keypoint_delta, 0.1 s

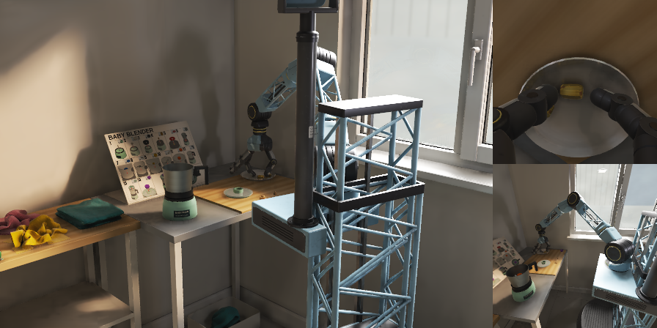R 58 731 2497, 0 100 0, -100 0 -2, 35, tips 0 -31 176, 30 124 157, 0 28 178, -30 125 157. Base. Camera 776, 0 27 96, 100 0 0

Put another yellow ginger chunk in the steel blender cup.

R501508500505499500496499500t500500500i500499501m500500500r500501500
